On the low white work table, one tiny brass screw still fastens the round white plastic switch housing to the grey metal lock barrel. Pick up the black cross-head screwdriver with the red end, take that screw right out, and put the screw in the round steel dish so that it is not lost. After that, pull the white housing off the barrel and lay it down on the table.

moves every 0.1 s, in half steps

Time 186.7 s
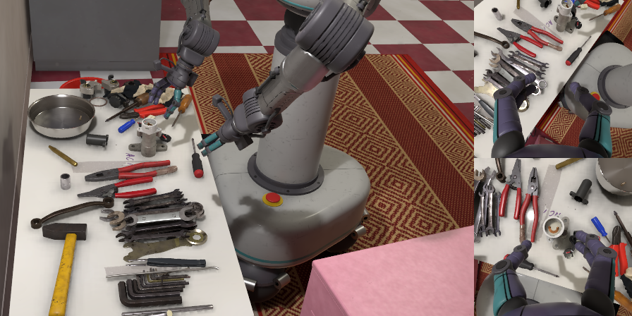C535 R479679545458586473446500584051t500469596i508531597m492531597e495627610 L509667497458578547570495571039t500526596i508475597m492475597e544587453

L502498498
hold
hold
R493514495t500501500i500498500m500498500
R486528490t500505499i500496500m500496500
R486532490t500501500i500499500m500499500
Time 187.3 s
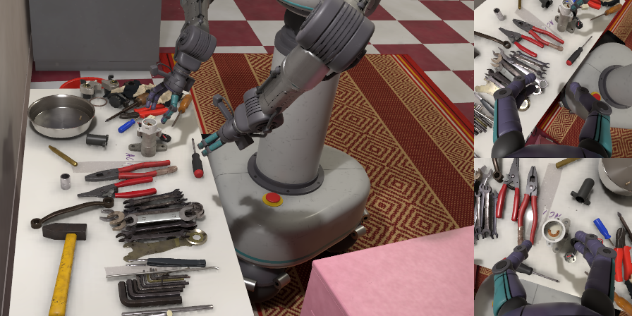C535 R477683544458587473446500584049t500470596i508530597m492530597e496628608 L509667497458578546570496571039t500526596i508475597m492475597e545586453

R486530492t500503500i500497500m500497500
R488528492t500499500i500501500m500501500
R491522494
R493512497i500501500m500501500
hold
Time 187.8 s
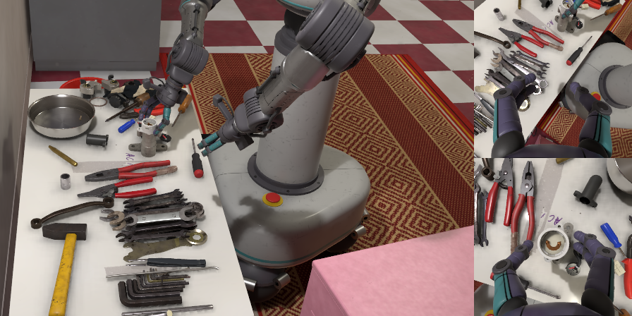C535 R474689542458587473446500584048t500471596i508529597m492529597e497630604 L509667497458578546570496571039t500526596i508475597m492475597e544586453

hold
R502500500t500502500i500498500m500498500
Rt500505500i500495500m500495500
Rt500509500i500491500m500491500
Rt500511500i500489500m500489500
Rt500503500i500497500m500497500
Rt500508498i500494499m500494499
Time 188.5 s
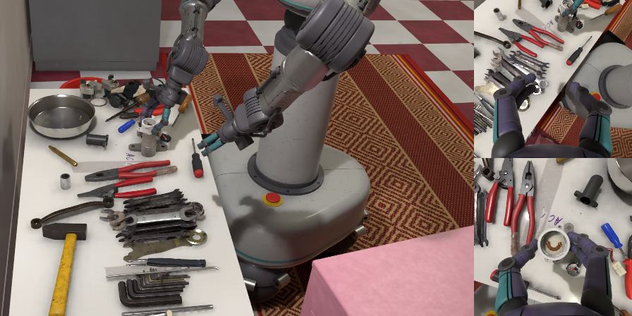C535 R474689542458586473446500584030t500479596i508521597m492521597e497630604 L509667497458578546570496571039t500526596i508475597m492475597e545586453

Rt500510497i500493498m500492498
hold
Ri500492498m500492498
Rt500509498
hold
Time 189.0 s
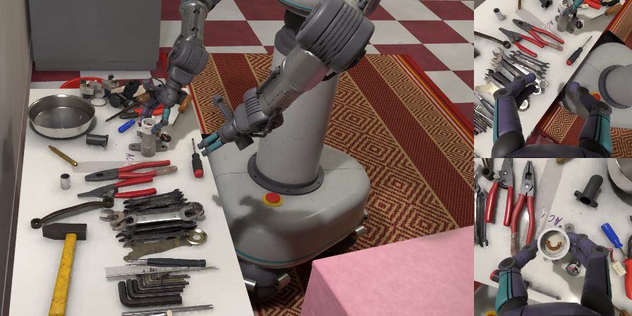C535 R474689542458586473446500584027t500481596i508520596m492519596e497630604 L509667497458578546570496571039t500526596i508475597m492475597e544586453

hold
R500494500
R500490500
R500484500
R500478502
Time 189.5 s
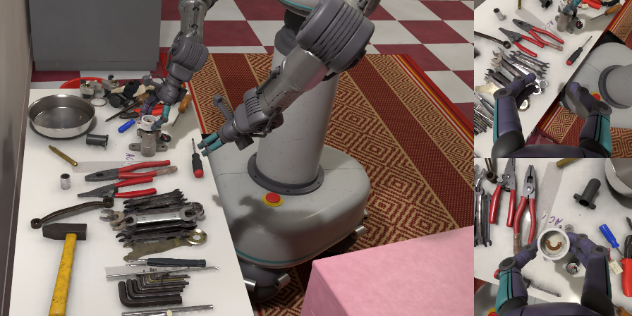C535 R474687542458586473446500584027t500481596i508519596m492519596e496629605 L509667497458578546570496571039t500526596i508475597m492475597e545586453

R500472502
R500470500e496494509
R502482500
hold
hold
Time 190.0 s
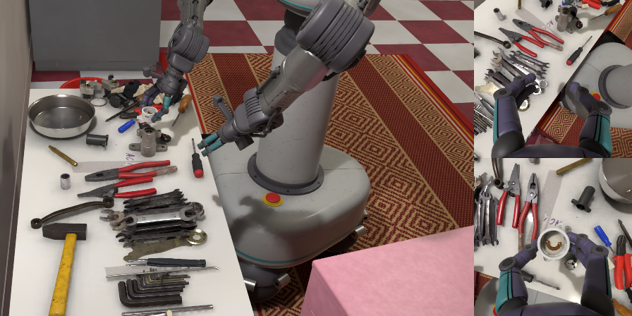C535 R474682542458586473446500584027t500481596i508519596m492519596e495628606 L509667497458578546570496571039t500526596i508475597m492475597e545586453

R518500507500486500500
R533500514500472500500
R538498517500468500500
R540500517500466500500
R540500517500466500500
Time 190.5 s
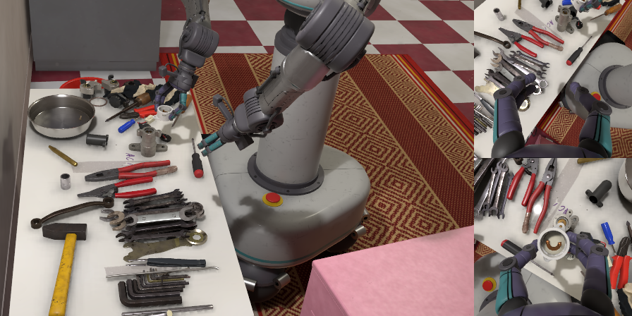C535 R483682545466587463426500567027t500481596i508519596m492519596e495626613 L509667497458578546570496571039t500526596i508475597m492475597e545586453

R540502517500466500500
R538518517500468500500
R535538514500470498500
R524560510500480500500e523526502
R513574502498490500500e559560501
